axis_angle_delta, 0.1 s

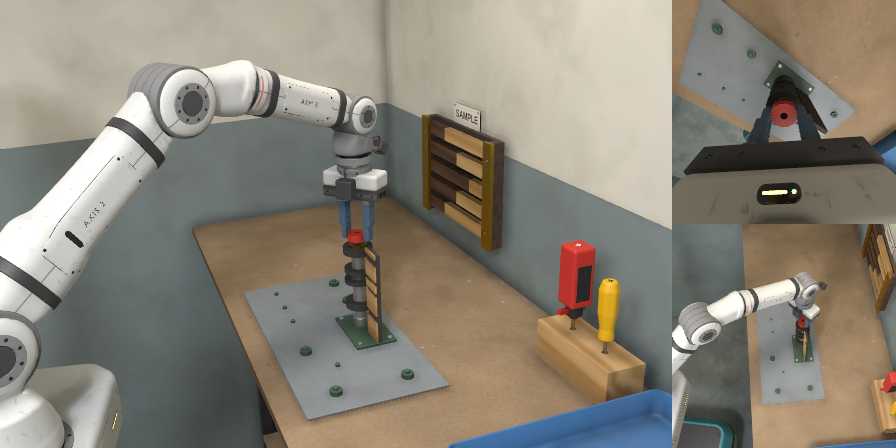R 587 426 1023, 0 -1 -100, 79 -61 0, 35. Base. Camera 424 -828 1520, 9 93 -35, 99 -12 -5

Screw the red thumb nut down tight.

position: 0.0 0.0 0.0; rotation: 0.25 -0.09 0.96 0.1; gripper: 5.0
base: 0.0 0.0 0.0
